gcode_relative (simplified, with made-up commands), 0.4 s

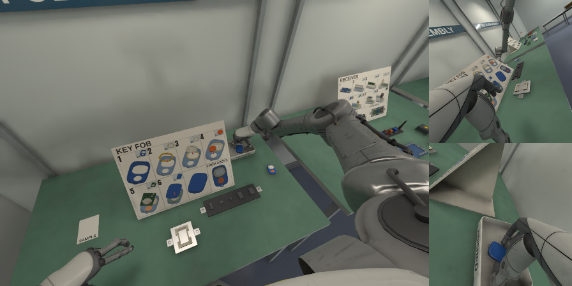R 687 -386 810, 0 0 -100, 49 87 0, 26, tips 15 22 122, 17 80 123, 7 48 69, -11 45 62. L 321 200 927, 17 -25 -95, -55 78 -30, 104, tips 9 10 133, 26 -113 135, 7 -113 135, -10 -43 72. Base. Camera 130 -28 1523, 65 -25 -72, -36 -93 0

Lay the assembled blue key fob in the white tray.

T1 G91 G1 X-34.6 Y-10.6 Z69.3 A0.0 B0.0 C0.0 S25.9
T1 M100 (index) 0.2 -1.3 -0.2
T1 M100 (middle) 0.0 -1.1 8.5
T1 M100 (ring) 0.0 -0.4 6.3
T2 G91 G1 X-0.1 Y-0.2 Z0.1
